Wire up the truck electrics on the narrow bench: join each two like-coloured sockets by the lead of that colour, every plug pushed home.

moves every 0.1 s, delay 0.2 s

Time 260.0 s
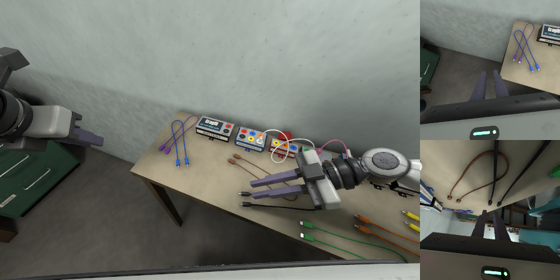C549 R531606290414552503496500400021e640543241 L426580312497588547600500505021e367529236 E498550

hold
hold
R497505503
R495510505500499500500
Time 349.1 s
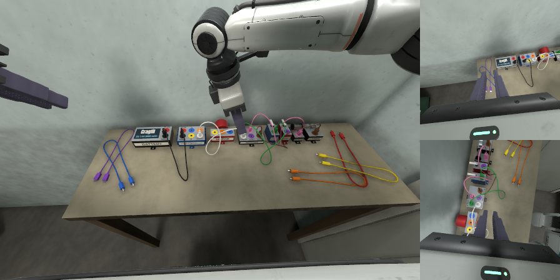C549 R527586328533594505507503400016e573514300 L424549313497582557600500504021e368523235 E498550

R500500494e502496498
hold
hold
hold
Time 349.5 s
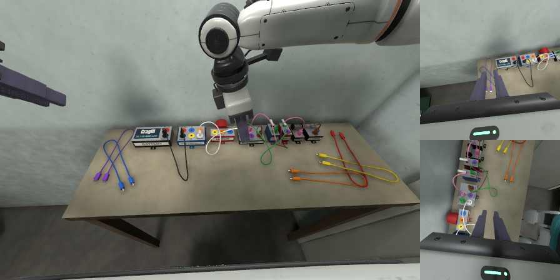C549 R527585321530595503507500400021e578510298 L424549313497582557600500505021e368522236 E498550

hold
B500500495
B500500481
B500500463
R502500500 L502500501 B500500450
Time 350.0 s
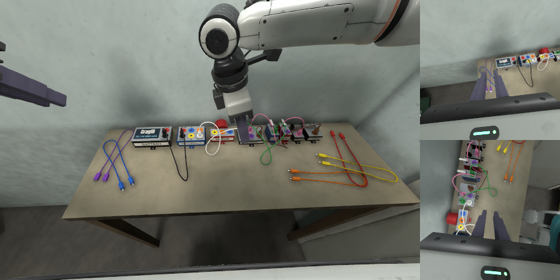C549 R527585322530595502507500400021e578510298 L424549313497582557600500505021e368522236 E498550

B500500445
B500500449
B500500462
R499500500 B500500481
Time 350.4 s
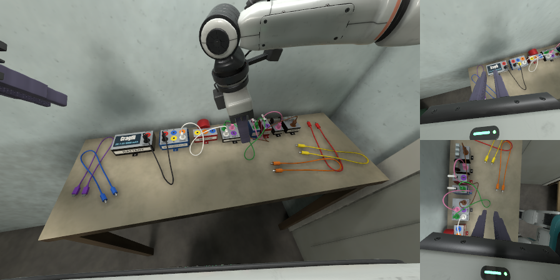C549 R527585321530595502507500400021e578510298 L424549313497582557600500505021e368522236 E498550

L498500499
R498500500
hold
hold
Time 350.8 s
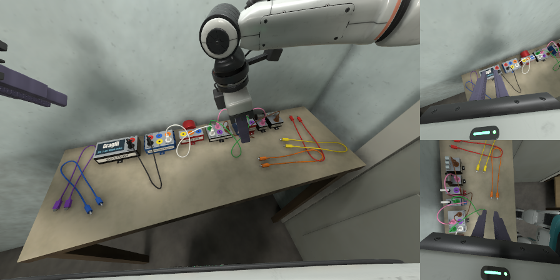C549 R527585321530595502507500400021e578510298 L424549313497582557600500505021e368522236 E498550

R510503502500501505500
R521505505499502511500
R533508508499503518500
R542511510499503523500
